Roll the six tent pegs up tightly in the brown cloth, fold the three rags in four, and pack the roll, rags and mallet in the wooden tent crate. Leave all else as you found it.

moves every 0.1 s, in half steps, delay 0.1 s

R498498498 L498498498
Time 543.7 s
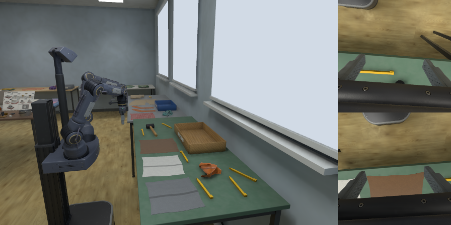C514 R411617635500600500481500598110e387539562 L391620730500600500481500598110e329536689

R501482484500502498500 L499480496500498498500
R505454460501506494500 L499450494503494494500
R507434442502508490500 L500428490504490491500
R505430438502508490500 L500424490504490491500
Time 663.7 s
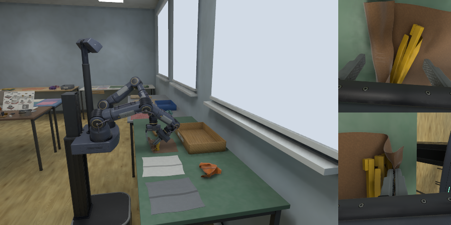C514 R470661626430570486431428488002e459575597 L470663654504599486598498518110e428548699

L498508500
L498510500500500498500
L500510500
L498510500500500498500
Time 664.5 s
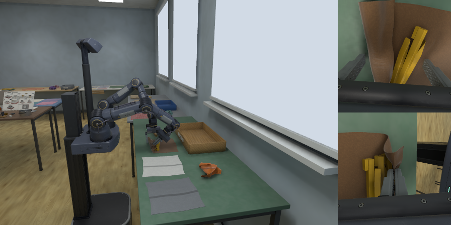C514 R470661626430570486431428488002e459575597 L470668653507599486598496518110e430550697

L498508502
L498502500
hold
hold
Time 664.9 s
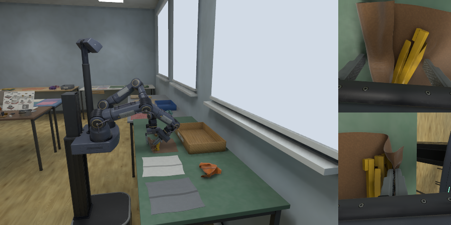C514 R470661626430570486431428488002e459575597 L470669654507599487598495518110e430550696

hold
L498500500500500500495
hold
L496500499
hold
L496498501500498498496
L496498501
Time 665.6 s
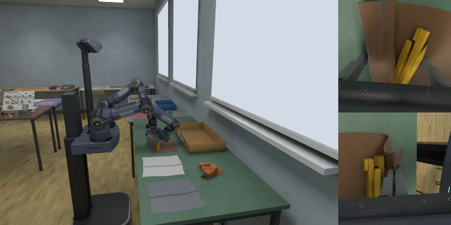C514 R470662626430570486431428488002e459575597 L470669653507599487598495518105e431550696

L496498499500500500496
L496500499
L496500499500500500496
hold
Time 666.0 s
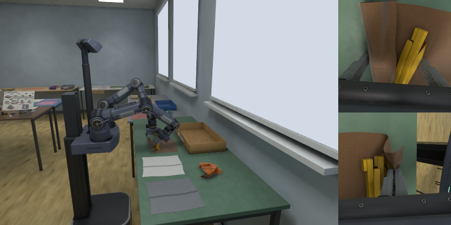C514 R470662626430570486431428488002e459575597 L469669653508599487598495519098e430550696

L496498499500500500496
hold
L496500499500500500496
L496500499
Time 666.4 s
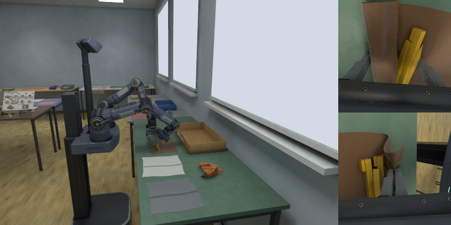C514 R470662626430570486431428488002e459575597 L469670653507599487598495519090e430550696

L496500499500500500496
L496498499
L496498499500500500496
hold
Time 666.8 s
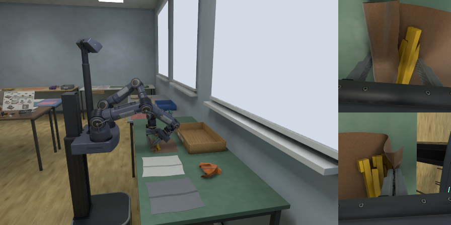C514 R470662626430570486431428488002e459575597 L468670653507599487598495519082e430550696

L498498502500500498495
hold
hold
L498500500
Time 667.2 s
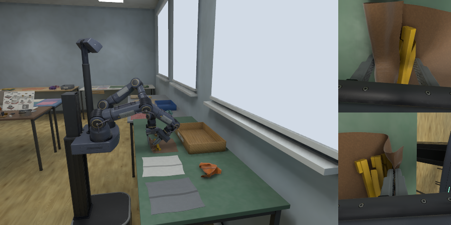C514 R470662626430570486431428488002e459575597 L468670653508599487598494519073e430549695

L498500500500500500495
hold
L496498499
hold
